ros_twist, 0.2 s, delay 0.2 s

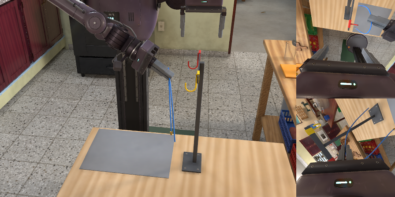R 475 212 315, 26 82 -50, -46 -35 -82, 3. L 377 311 423, 0 0 -100, 0 -100 0, 110. Camera 1416 241 782, -86 -9 -51, -10 100 -1

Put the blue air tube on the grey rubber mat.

right_twist: {linear: {x: -0.008, y: -0.049, z: -0.105}, angular: {x: -0.05, y: -0.05, z: 0.07}}
right_gripper: {position: 0.001}
left_twist: {linear: {x: 0.000, y: 0.000, z: 0.000}, angular: {x: 0.00, y: 0.00, z: 0.00}}
left_gripper: {position: 0.110}
